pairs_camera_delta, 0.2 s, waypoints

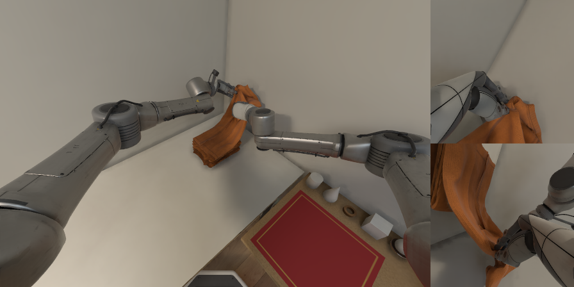R 143 -159 776, 40 -35 85, -91 -24 33, 0, tips 17 39 135, 26 54 135, 7 56 136, -11 50 130. L 94 -259 825, 88 21 42, 20 65 -74, 0, tips 17 -43 135, 27 -58 136, 6 -57 136, -11 -51 132. Base. Head 0 46. Camera 671, 0 -69 -72

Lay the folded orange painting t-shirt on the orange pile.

R: position x=+0 y=+5 z=+5 rotation rx=+1.9 ry=-0.3 rz=-2.5 thumb thumb_x=+2 thumb_y=+18 thumb_z=-7 index index_x=-3 index_y=-11 index_z=-4 middle middle_x=-1 middle_y=-6 middle_z=-3 ring ring_x=+0 ring_y=+0 ring_z=+0 | L: position x=-1 y=+6 z=+2 rotation rx=+1.0 ry=+1.1 rz=-1.0 thumb thumb_x=+2 thumb_y=-18 thumb_z=-7 index index_x=-4 index_y=+12 index_z=-5 middle middle_x=+0 middle_y=+6 middle_z=-3 ring ring_x=+0 ring_y=+0 ring_z=+0 | base forward=+0 left=+0 turn_left=+0.0
